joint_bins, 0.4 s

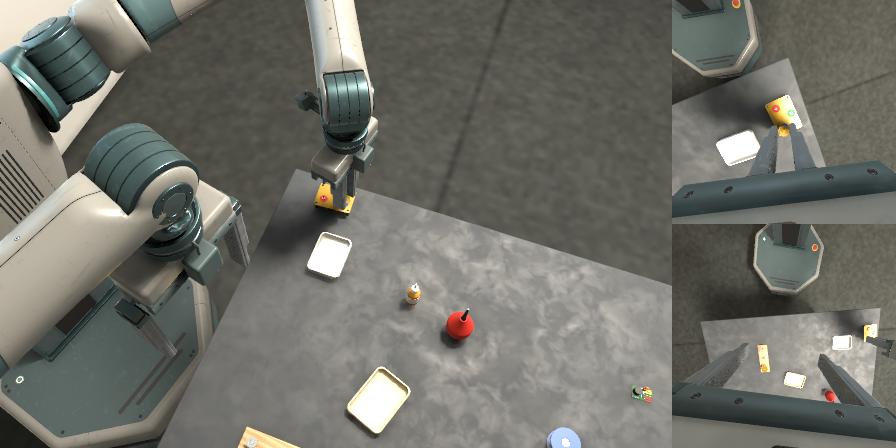R joints 120 10 -88 89 -60 97 -98, 520 46 289, 0 0 -100, 0 100 0, 128. L joints 119 67 -122 119 97 -80 49, 499 395 45, 0 0 -100, -1 100 0, 21. Torso joints 561. Camera 802 -94 946, -27 42 -87, 84 55 0

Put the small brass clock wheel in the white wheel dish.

128 128 128 128 128 128 128 255 130 101 131 124 141 133 161 35 127
